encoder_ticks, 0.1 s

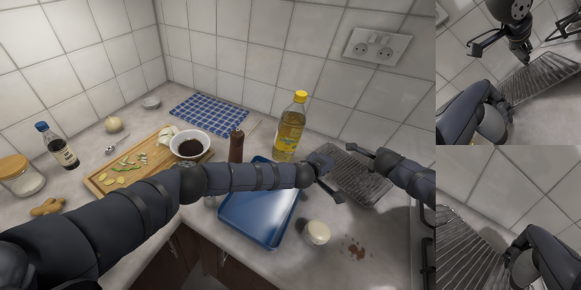R joints 70 35 -94 57 26 -46 84, 751 -357 16, 24 -12 -96, 87 -42 27, 0, tips 21 44 80, 17 49 125, 6 44 74, -10 40 66, -22 39 60. L joints 60 -5 -85 54 8 -33 64, 657 -184 15, 35 -21 -91, -78 47 -41, 0, tips 21 -45 80, 17 -48 124, 6 -43 74, -10 -40 67, -23 -39 60. Torso joints 797. Base. Head 18 45. Camera 128 25 601, 67 22 -71, 32 -95 0
2845,2447,984,2695,2340,1530,3001,0,21,44,80,17,49,125,6,44,74,-10,40,66,-22,39,60,2727,1988,1076,2661,2135,1678,2778,0,21,-45,80,17,-48,124,6,-43,74,-10,-40,67,-23,-39,60,797,0,0,2048,2257,2560

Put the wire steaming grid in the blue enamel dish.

2847,2494,975,2779,2343,1466,3044,0,21,44,80,16,48,125,6,44,75,-9,40,66,-22,39,60,2732,1989,1073,2650,2148,1693,2769,0,21,-44,81,17,-48,125,6,-43,74,-10,-40,66,-22,-38,60,798,0,0,2048,2257,2559
